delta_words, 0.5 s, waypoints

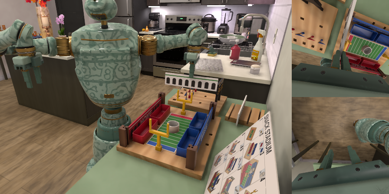R -477 294 802, 0 100 0, 20 0 98, 46. L 236 323 992, -1 100 0, -37 0 -93, 5. Base. Camera 566, 0 41 91, 100 0 0

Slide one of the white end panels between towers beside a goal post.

R right 0 L left 16 down 51 near 1 cw 5 close 5 B500500500
